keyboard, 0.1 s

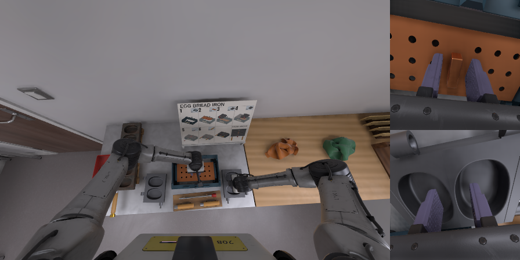R 242 883 -15, 0 100 0, 3 0 -100, 40. L 3 857 51, 1 96 -28, -100 0 -5, 35. Base. Head 0 69. Camera 916, 0 93 36, 100 0 0

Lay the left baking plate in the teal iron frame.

R> f2 x40 L> d1 r13
